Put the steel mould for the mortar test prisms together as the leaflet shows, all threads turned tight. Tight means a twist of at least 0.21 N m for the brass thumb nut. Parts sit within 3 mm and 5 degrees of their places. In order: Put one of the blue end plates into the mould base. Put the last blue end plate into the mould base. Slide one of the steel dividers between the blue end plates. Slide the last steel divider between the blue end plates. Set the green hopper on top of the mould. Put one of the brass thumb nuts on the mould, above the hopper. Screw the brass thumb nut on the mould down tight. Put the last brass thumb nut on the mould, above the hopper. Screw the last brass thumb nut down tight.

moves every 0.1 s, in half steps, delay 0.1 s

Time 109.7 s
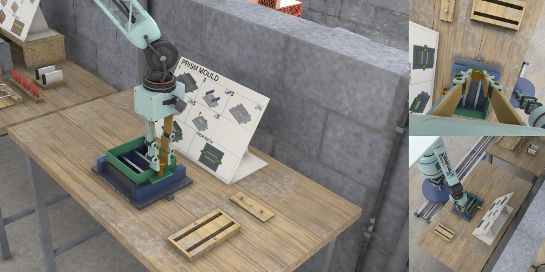C532 R476699539501600500427500432030e396529519

R500500500502584501500
R500500500500584500500
R500500500500584500500
R500500500500584500500
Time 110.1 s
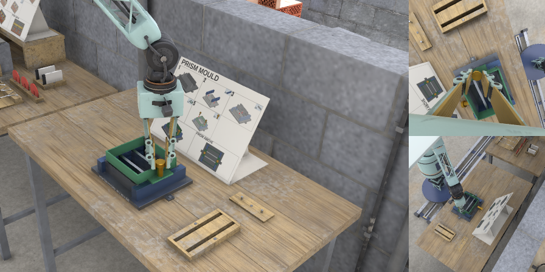C532 R476699539500600500401500488030e396529519

R500500500500584500500
R500500500500584500500
R500500500500586500500
R500500500500586500500
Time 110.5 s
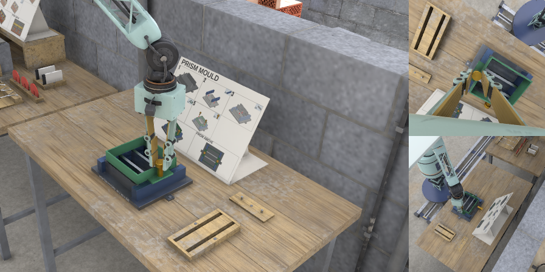C532 R476699539500600500412500548030e396529519

R500500500500584500500
R500500500500584500500
R500500500500584500500
R500500500500584500500
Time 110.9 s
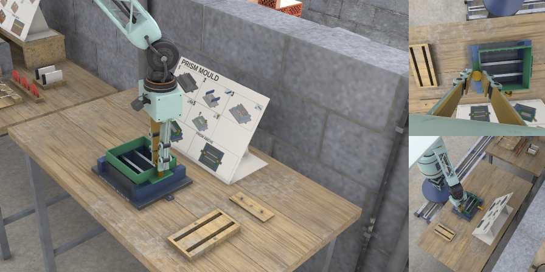C532 R476699539500600500458500591030e396529519

R500500500500584500500
R500500500500584500500
R500500500500584500500
R500500500500584500500
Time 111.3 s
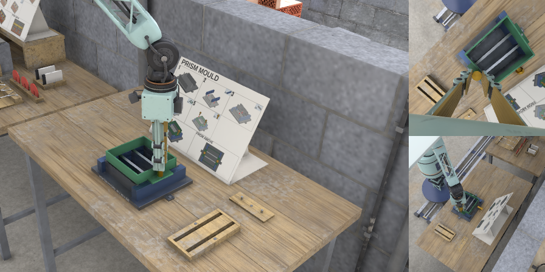C532 R476699539500600500519500598030e396529519

R500500500500584500500
R500500500500584500500
R500500500500584500500
R500500500500586500500
